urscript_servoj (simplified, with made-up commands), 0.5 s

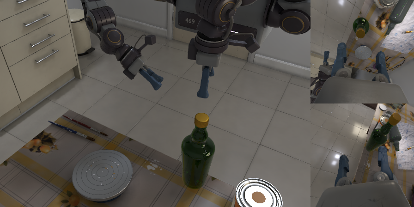R joints 106 55 62 122 23 -26 38, 318 -68 266, -10 81 -58, 81 41 42, 72. L joints 160 -12 7 97 -18 -60 -48, 399 112 386, 0 0 -100, 96 26 0, 72. Torso joints 566. Base. Camera 931 306 793, -65 -40 -65, -53 85 -1
right: servoj([1.8485, 0.9685, 1.0813, 2.1317, 0.4026, -0.4573, 0.6686])
right: rq_move(0)
left: servoj([2.7896, -0.2116, 0.1214, 1.6856, -0.3208, -1.0533, -0.8348])
left: rq_move(0)
set_torso([0.566])
set_base([0.000, 0.000, 0.0000])

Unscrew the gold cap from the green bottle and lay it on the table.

right: servoj([1.4786, 0.9513, 1.0946, 2.0977, -0.0149, -0.2684, 0.7790])
left: servoj([2.7736, -0.2596, 0.0946, 1.7580, -0.3636, -0.9530, -1.2575])
set_base([0.000, 0.000, 0.0001])
